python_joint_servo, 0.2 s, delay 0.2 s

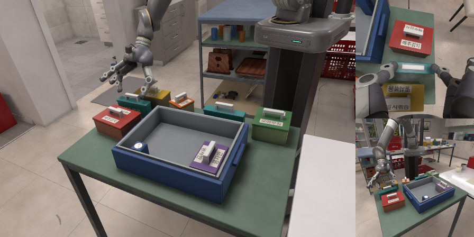R joints 25 46 -20 101 72 47 -50, 644 -329 855, 58 11 -80, 32 -94 10, 84, tips 0 -55 176, 30 124 157, 0 52 178, -30 124 157. Torso joints 739. Camera 1091 445 1287, -55 -62 -56, -71 70 -9
arm.servo_j([0.430, 0.802, -0.357, 1.763, 1.252, 0.820, -0.871])
arm.gripper.move(0.084)
arm.move_thumb(0.000, -0.055, 0.176)
arm.move_index(0.030, 0.124, 0.157)
arm.move_middle(0.000, 0.052, 0.178)
arm.move_ring(-0.030, 0.124, 0.157)
torso.move(0.739)

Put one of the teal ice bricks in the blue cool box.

arm.servo_j([0.444, 0.831, -0.343, 1.752, 1.270, 0.819, -0.903])
arm.gripper.move(0.061)
arm.move_thumb(0.000, -0.047, 0.176)
arm.move_middle(0.000, 0.041, 0.177)
